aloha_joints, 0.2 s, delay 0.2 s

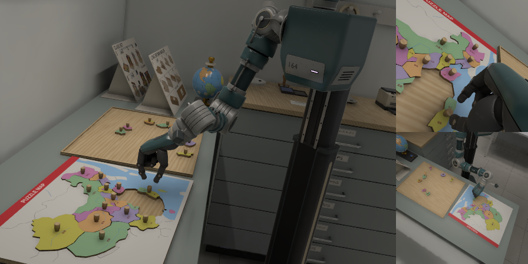R joints 16 10 -32 100 -21 -104 78, 505 -122 66, 1 -1 -100, 58 -82 1, 11, tips 15 29 125, 15 64 126, 7 45 67, -10 42 60, -22 41 54. Torso joints 778. Base. Camera 1080 677 564, -63 -70 -33, -76 63 14
[0.283, 0.177, -0.557, 1.745, -0.370, -1.809, 1.370, 0.11, 0.015, 0.029, 0.125, 0.015, 0.064, 0.126, 0.007, 0.045, 0.067, -0.010, 0.042, 0.060, -0.022, 0.041, 0.054, 0.778, 0.000, 0.000, 0.000]

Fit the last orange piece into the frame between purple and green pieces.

[0.201, 0.301, -0.452, 1.882, -0.297, -1.797, 1.302, 0.11, 0.015, 0.029, 0.125, 0.015, 0.065, 0.126, 0.006, 0.043, 0.073, -0.010, 0.040, 0.065, -0.022, 0.040, 0.057, 0.778, 0.000, 0.000, 0.000]
